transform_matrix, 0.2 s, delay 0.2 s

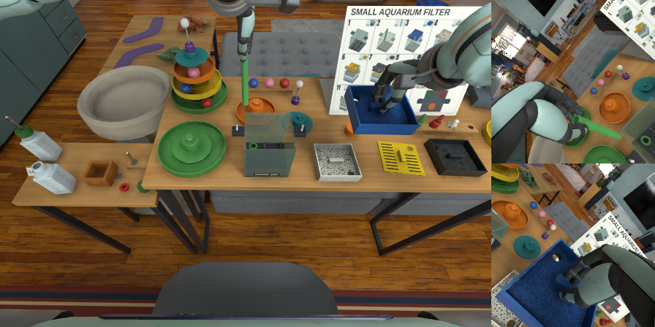R 431 -272 232, 0 0 -100, 100 -1 0, 7, tips 12 29 105, 20 49 105, 6 48 104. L 486 3 309, 2 1 -100, -100 8 -2, 7, tips 13 -29 105, 20 -50 105, 6 -48 105. Base. Head 0 54. Camera 83 -2 543, 55 0 -83, 0 -100 0
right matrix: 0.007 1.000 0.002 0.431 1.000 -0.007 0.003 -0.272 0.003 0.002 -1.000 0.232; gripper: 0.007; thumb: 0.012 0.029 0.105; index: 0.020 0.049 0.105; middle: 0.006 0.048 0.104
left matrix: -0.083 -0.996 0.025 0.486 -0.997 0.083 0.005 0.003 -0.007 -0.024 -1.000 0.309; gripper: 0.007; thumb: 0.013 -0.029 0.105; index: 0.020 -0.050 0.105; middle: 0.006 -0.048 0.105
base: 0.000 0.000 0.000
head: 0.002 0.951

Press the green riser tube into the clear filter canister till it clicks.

right matrix: 0.006 1.000 0.002 0.431 1.000 -0.006 0.003 -0.272 0.003 0.002 -1.000 0.232; gripper: 0.000; thumb: 0.011 0.044 0.099; index: 0.019 0.044 0.103; middle: 0.005 0.037 0.099
left matrix: -0.083 -0.996 0.034 0.492 -0.997 0.083 -0.003 -0.023 0.000 -0.034 -0.999 0.270; gripper: 0.000; thumb: 0.013 -0.038 0.102; index: 0.019 -0.046 0.104; middle: 0.005 -0.044 0.103
head: -0.001 0.949
